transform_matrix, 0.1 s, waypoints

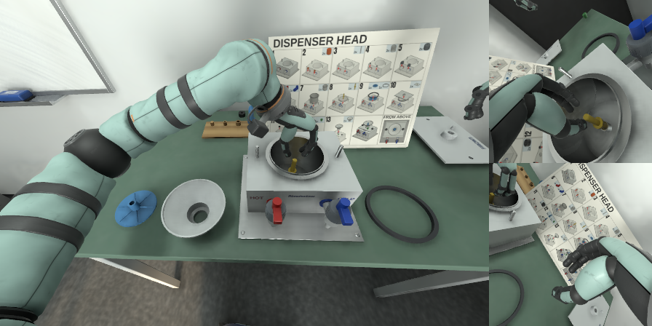R 529 -310 221, -1 1 -100, 91 42 -1, 32, tips 12 17 104, 20 61 105, 5 61 106. L 545 -43 115, -2 -3 -100, -31 95 -2, 20, tips 13 -23 104, 20 -56 105, 6 -56 105. Base. Camera 258 13 392, 65 14 -75, 15 -99 -5
right matrix: -0.421 0.907 -0.009 0.529 0.907 0.421 0.005 -0.310 0.008 -0.006 -1.000 0.221; gripper: 0.032; thumb: 0.012 0.017 0.104; index: 0.020 0.061 0.105; middle: 0.005 0.061 0.106
left matrix: -0.951 -0.308 -0.022 0.545 -0.308 0.951 -0.032 -0.043 0.031 -0.024 -0.999 0.115; gripper: 0.020; thumb: 0.013 -0.023 0.104; index: 0.020 -0.056 0.105; middle: 0.006 -0.056 0.105
base: 0.000 0.000 0.000

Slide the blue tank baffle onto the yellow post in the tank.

right matrix: -0.423 0.906 -0.006 0.529 0.906 0.423 0.007 -0.310 0.009 -0.002 -1.000 0.221; gripper: 0.033; thumb: 0.012 0.016 0.104; index: 0.020 0.062 0.105
left matrix: -0.951 -0.308 -0.021 0.542 -0.307 0.951 -0.031 -0.023 0.030 -0.023 -0.999 0.145; gripper: 0.032; thumb: 0.013 -0.017 0.104; index: 0.020 -0.062 0.105; middle: 0.006 -0.062 0.105
base: 0.001 0.000 0.000
